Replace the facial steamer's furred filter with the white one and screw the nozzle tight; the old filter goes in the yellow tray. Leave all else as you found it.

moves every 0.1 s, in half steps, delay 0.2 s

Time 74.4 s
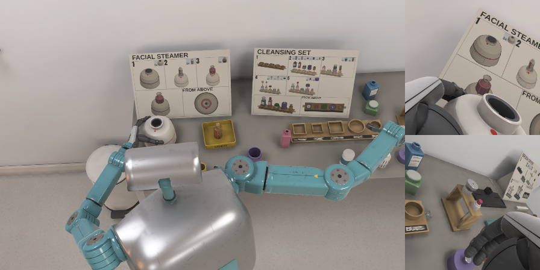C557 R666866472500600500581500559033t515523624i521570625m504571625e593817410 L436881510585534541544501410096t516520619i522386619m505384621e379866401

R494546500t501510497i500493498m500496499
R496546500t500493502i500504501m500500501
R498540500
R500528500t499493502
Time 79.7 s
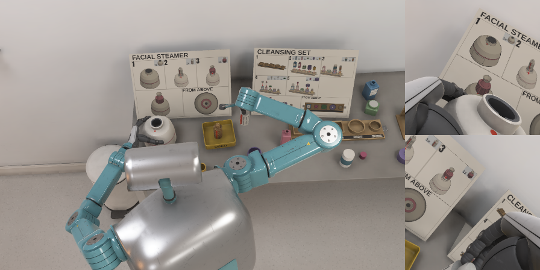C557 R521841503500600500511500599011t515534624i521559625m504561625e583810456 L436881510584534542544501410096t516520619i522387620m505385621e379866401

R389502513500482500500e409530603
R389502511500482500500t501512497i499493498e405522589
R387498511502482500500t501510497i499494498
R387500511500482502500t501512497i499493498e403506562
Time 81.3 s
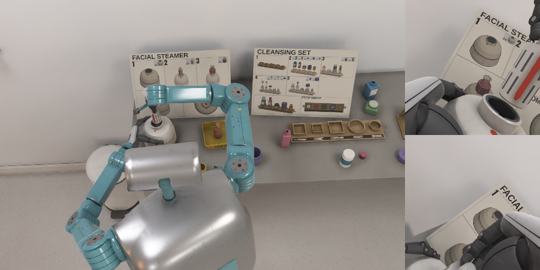C557 R438845511500600500467500595011t515534625i521559625m504561625e517816495 L436881510584534542544501410096t516520619i522387620m505385621e379866401

Rt501513496 Lt498469506i499514504
R502502500502498500500t501509497i500494498m500496499
R502506498504494502500t501510497
R500510496504492502500 Lt498467507i499515505
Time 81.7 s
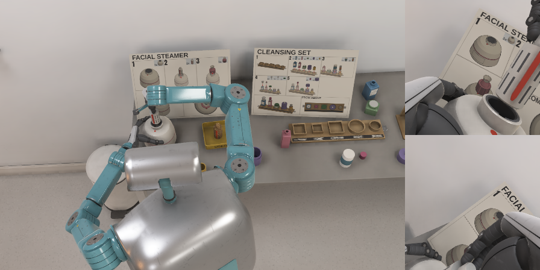C557 R438845511500600500467500594011t515534624i521559625m504561625e517817495 L436881510584534542544501410096t516520619i522387620m505385621e379866401

R500512496502492502500m500496498 Lt498466506i499516505m500520503
R500512498
R502510500
R500510500
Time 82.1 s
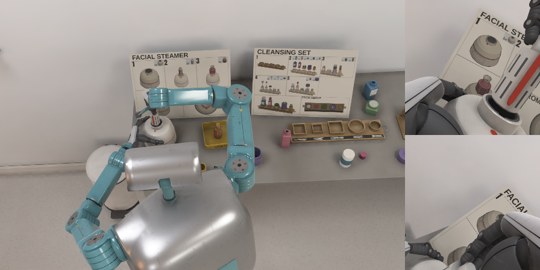C557 R438847510498600502462497592011t515534624i522559625m504561625e519818495 L436881510585534541544501410096t516520619i522387620m505385621e379866401

R500510502i499494498 Lt498465506i499517505
R500510502t501511497
R500510500
R500510500 Li499516505
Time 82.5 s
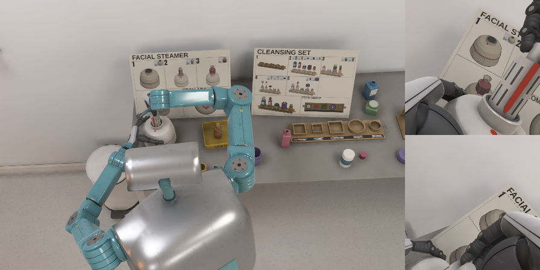C557 R438849510498600502462497592011t515534624i522559625m504561625e520819495 L436881510584534541544501410096t516520619i522387620m505385621e379866401

hold
hold
hold
R500508500 Lt498466506
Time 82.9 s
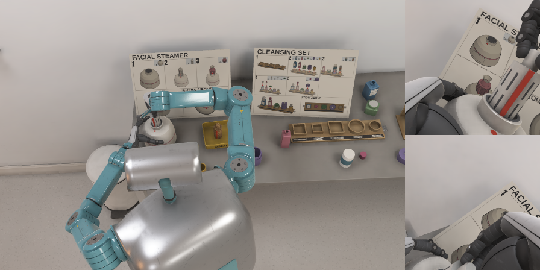C557 R438851510498600502462497592011t515534624i521559625m504561625e520820495 L436881510584534541544501410096t516520619i522387620m505385621e379866401

R500516500
R500528500
R500536500
R500542500 Lt498467506i499515505m499519504
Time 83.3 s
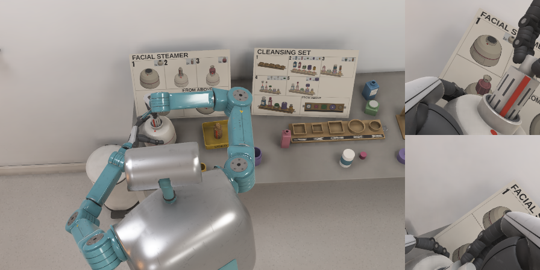C557 R438854510498600502462497592011t515534624i521559625m504561625e520822495 L436881510585534541544500410096t516520619i522387620m505385621e379866401

R502542502e504514498
R502536502e504510498 Lt498469506i499514505
R500524500 Lt498470506i499514504
R500516500 Lt498472506i499513504m499519503
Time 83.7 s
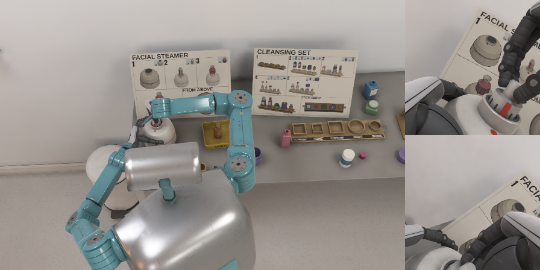C557 R438862510498600502462497592011t515534624i521559625m504561625e521825494 L436881510584534541544501410096t516519619i522386620m505384621e379866401

R500510500t500507498i499496499m500497499 Lt498473506i499512504m499518503
Rt500502500i500498500m500499500 Li499511504
R500502500t500499500i500501500m500501500
Rt500499500m500501500
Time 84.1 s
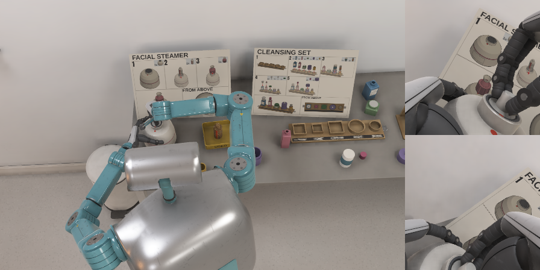C557 R438865510498600503462497592012t515533625i521560626m503561625e521826494 L436881510584534541544501410096t516520619i522386620m505385621e379866401

Rt500498500i500502500m500502500
Rt500498500i500502500m500503500
Rt500494500i500506500m500506500
Rt500489500i500511500m500510500
Rt500485500i500515500m500514500 Lt498471506i499512504m500518503
Rt500483500i500517500m501516500
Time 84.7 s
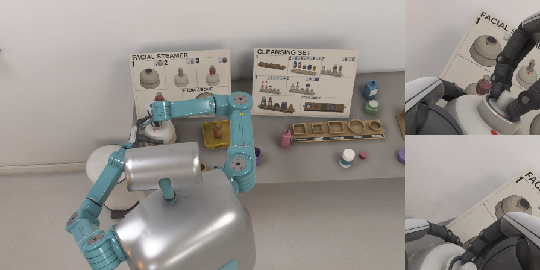C557 R438865510498600502462497592022t515529625i521565626m503567625e521827494 L436881510584534541544501410096t516520619i522386620m505385621e379866401

R502498502t500483500i500517500m501517500
R502486502t500485500i500515500m500514500
R500472500500498498500
R502460494498492498500
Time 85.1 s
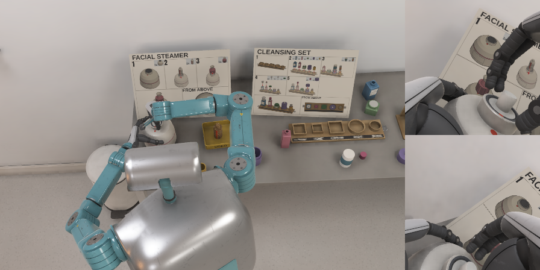C557 R438865510498600502462497592063t515509625i521586626m504587626e521826494 L436881510584534541544501410096t516520619i522386620m505385621e379866401

R507456489496482498500t500498499 Lt498470506i499513504
R516470479496474498500
R521486470498466498500
R523496466498462498500 Li498514504
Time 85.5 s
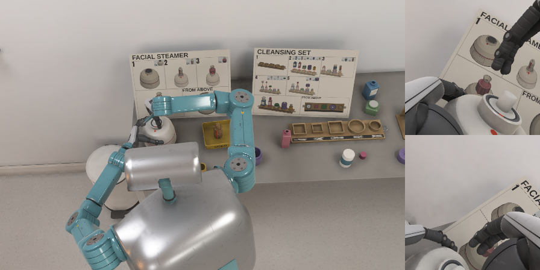C557 R439856508499600501454499589076t515502625i521592626m504592626e524822494 L436881510584534541544501410096t516520619i522386620m505385621e379866401

R523500464500462500500 Lt499469506m499519503
R525500464500462500500e549496492
R525500464498462500500e547494490 Lt499468506
R525500464498462500500e543496487 Lt499467506i499515505
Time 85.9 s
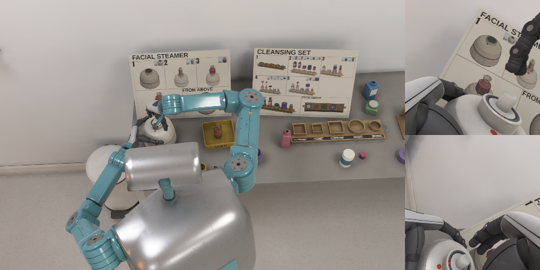C557 R444855501500600501431499573076t515501624i521592626m504592626e534822493 L436881510584534541544501410096t516520619i522387619m505385621e379866401

R523500464498462500500
R523502464498462500500
R523502464500464500500
R523506466500464500500
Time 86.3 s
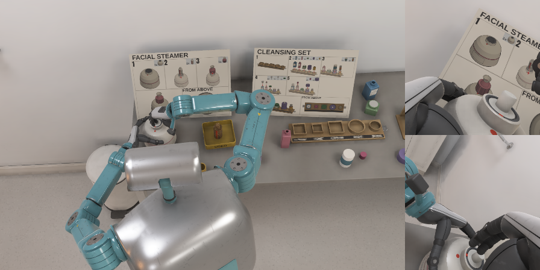C557 R449855493500600500414500550076t515501624i521592626m504592626e543822490 L436881510584534541544501410096t516520619i522386620m505385621e379866401

R523512470498462500500
R518522473498462500500 Lt498468506m500519503
R516530477500462500500
R514536479500462500500
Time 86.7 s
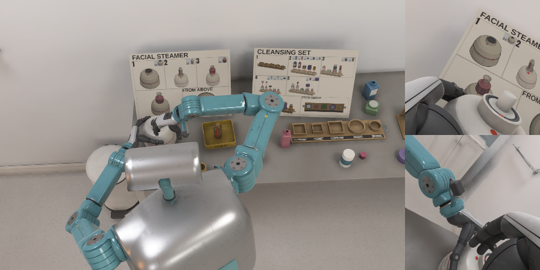C557 R454857486500600500403500525076t515501624i521592626m504592626e549823487 L436881510584534541544501410096t516520619i522386620m505385621e379866401

R514538481498462500500
R514538481498462500500 Lt498469506i499514504
R514538479500462500500
R514536479500462500500
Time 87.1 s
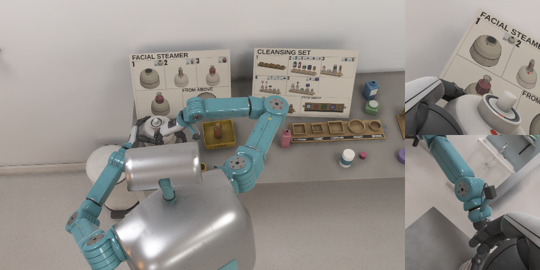C557 R457865481500600500400500496076t515501624i521592626m504592626e553826485 L436881510584534541544501410096t516520619i522386620m505385621e379866401

R511534483500464500500
R509528487500472500500
R507520491500482500500
R504510494
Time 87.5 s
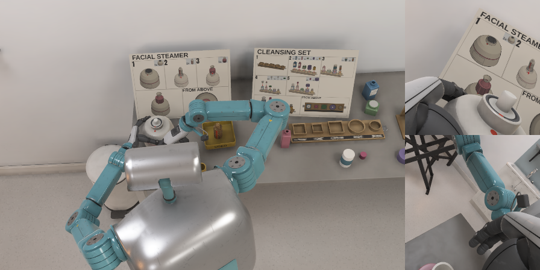C557 R460873477500600500405500468076t515501624i521592626m504592626e553828484 L436881510584534541544501410096t516520619i522387619m505385621e379866401

R502502498500498498500
hold
R500500502
hold
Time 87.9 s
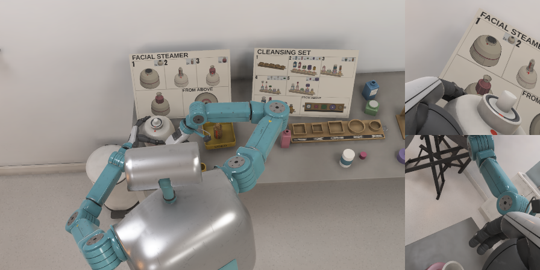C557 R461874476500600500407500464076t515501624i521592626m504592626e553829484 L436881510584534541544501410096t516520619i522387619m505385621e379866401

hold
R500514500t500502501i500501500
R500530500t501507501i500498500m500498500
R502552500t500502500i500500499e502514496
R502566498t500502500i500499500m500499500e500516496
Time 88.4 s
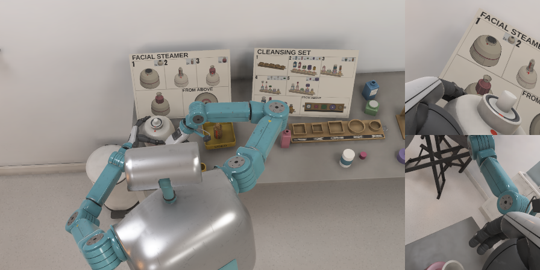C557 R461876476500600500406500465076t515502625i521593626m504592626e553830484 L436881510584534541544501410096t516520619i522387619m505385621e379866401

R500566498t500510500i499493501m500495500
R500556500t500498500i500499500m501500500
R500542502
R502526502
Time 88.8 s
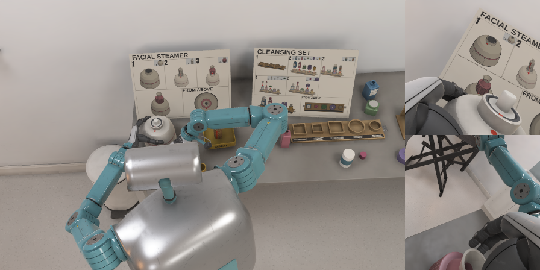C557 R461889476500600500407500465064t515509625i521588626m504589626e553834483 L436881510584534541544501410096t516520619i522387619m505385621e379866401

R500512500i500501500m500501500
R500504500
hold
Rt500501500i500498500m500497500
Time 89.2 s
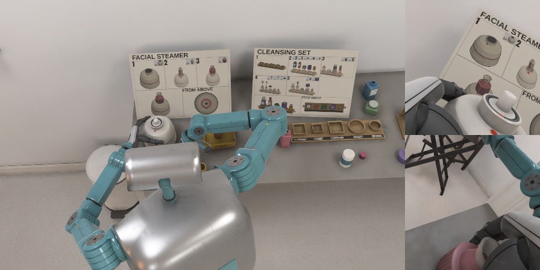C557 R461894476500600500406500465073t515503625i521591626m504591626e553835483 L436881510584534541544501410096t516520619i522387619m505385621e379866401

Rt500507500i500492500m500492500
Rt500511500i500489500m500488500
Rt500510500i500489500m500489500
Rt500508500i500495500m500495500
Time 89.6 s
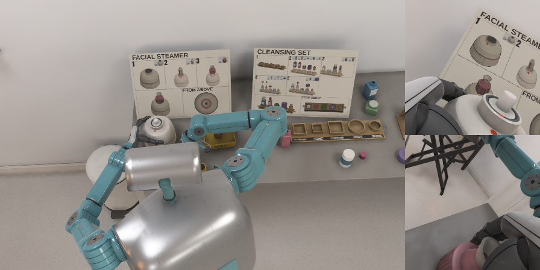C557 R461894476500600500406500465060t515509625i521583626m505583626e553835483 L436881510584534541544501410096t516520619i522387619m505385621e379866401

Rt501505499m500499499 Lt499468506i498515505
Rt502521497i499488498m500494498
Rt503535493i499478496m500489497
Rt503538491i499475495m500487497
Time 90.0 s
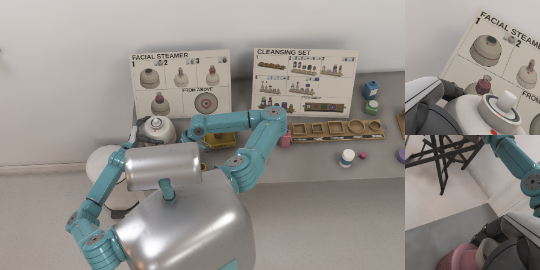C557 R461894476500600500406500465054t515512624i521581626m504580625e553835483 L436881510584534541544501410096t516520619i522386620m505385621e379866401

Rt503540489i499472493m500484496
Rt503539489 Lt498470506i499514504m500518503
Rt502536490i499474494m501486496
Rt502533492i499477495m501487497
R500496500t501527495i499481497m501490498
R500480500t501524496i499483498 L502504500
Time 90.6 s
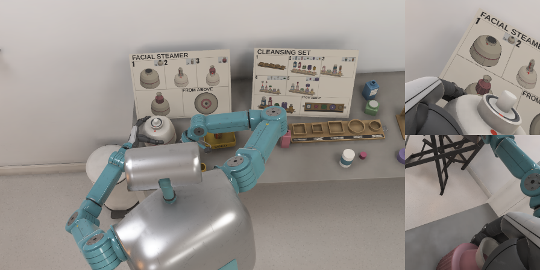C557 R461894476500600500406500465052t515513624i522580625m504579625e553835483 L436881510584534541544501410096t516520619i522387619m505385621e379866401

R500460500t501521497i499485498m501492499 L500504500
R500430500t500519497i499487498
R500404502500498500500m500493499
R498398506500494500500t501523496i499485497m500491498
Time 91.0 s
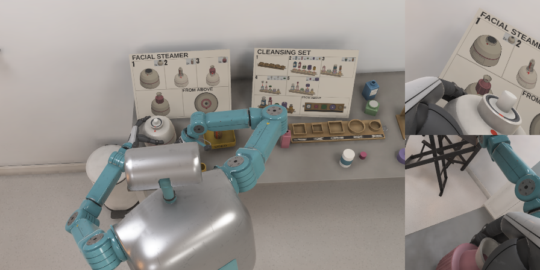C557 R461885476500600500406500465053t515512624i521580626m504579626e553832484 L436881510585534541544501410096t516520619i522387619m505385621e379866401

R493408511500488500500t502527495i499483497m500490498
R486426519498476500500t502529495i499481497e468474522
R482438527498468500500t502530494m501489497
R481444533500464500500 Lt499469506
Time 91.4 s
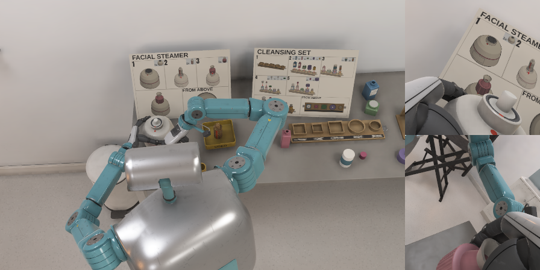C557 R459864479500600500412500453052t515512624i521579625m504578626e550826487 L436881510584534541544501410096t516520619i522387619m505385621e379866401

R479448532500462500500t502529495
R477456534500460498500m501490498
R475466540500460498500
R472480546500462500500t502528495i499483497
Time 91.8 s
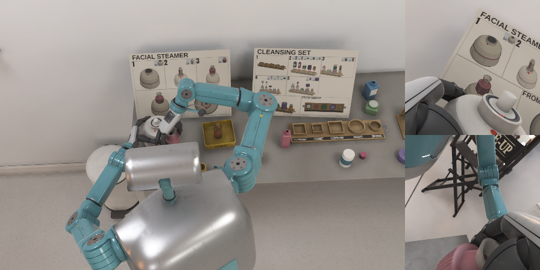C557 R455854485500600500426500432052t514512624i521579625m504578625e538823492 L436881510584534541544501410096t516520619i522387619m505385621e379866401

R468494552500462500500t502527495m500491498
R465500555502462500500t502526495
R465502557502462500500i499484497
R465500557502462498500t502526496
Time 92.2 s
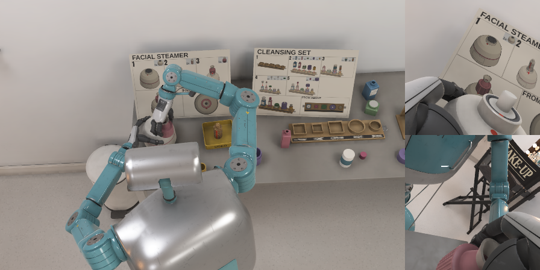C557 R448852495500600499449499414052t515512624i521579625m504578625e521822495 L436881510584534541544501410096t516520619i522387619m505385621e379866401

R465502555502462498500
R466506551502464500500
R472512546502468500500
R481526533504478498500
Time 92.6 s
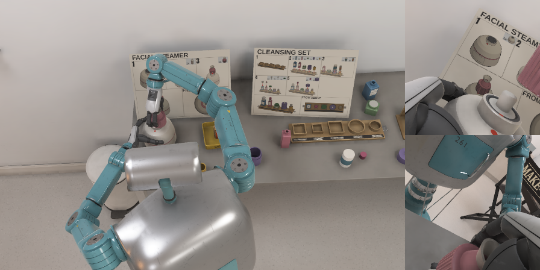C557 R441852507499600499475499403053t514511624i521579625m504578625e499818493 L436881510584534541544501410096t516520619i522387619m505385621e379866401

R491536517504488498500
R497534510t502527495i499483497
R500526504
R500514502
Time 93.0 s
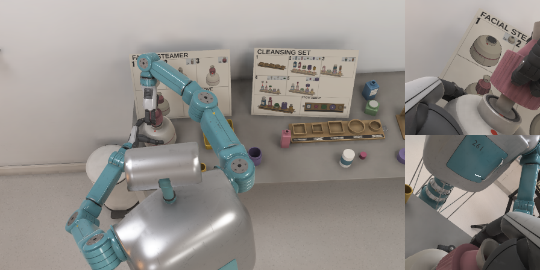C557 R438858511500600500486500401053t514511624i521579625m504578625e488817489 L436881510584534541544501410096t516520619i522387619m505385621e379866401

hold
hold
hold
R500502500
R500506500
